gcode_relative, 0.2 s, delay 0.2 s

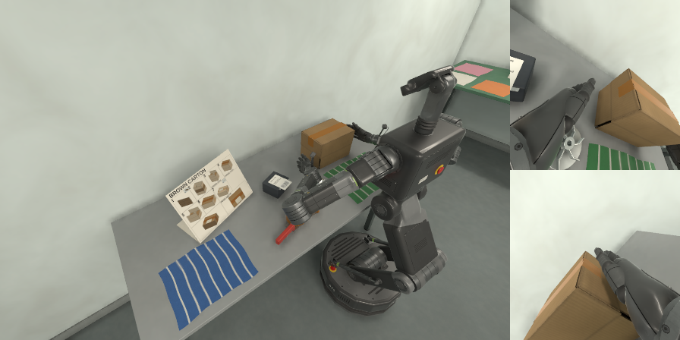R 474 -197 948, 45 90 -2, 89 -45 -3, 29, tips 56 104 74, 27 143 97, 5 153 103, -18 145 97, -40 123 85. L 402 139 938, 23 -91 -35, -90 -33 27, 28, tips 56 -104 74, 27 -140 101, 4 -154 102, -18 -145 98, -40 -122 85. Base. Camera -389 914 1876, 67 -33 -67, -50 -86 -8

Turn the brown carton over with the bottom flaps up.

T1 G91 G1 X0.2 Y-0.4 Z-0.2 A0.0 B0.0 C0.0 S28.4
T2 G91 G1 X14.6 Y-25.8 Z28.0 A-3.9 B-3.0 C2.8 S28.0
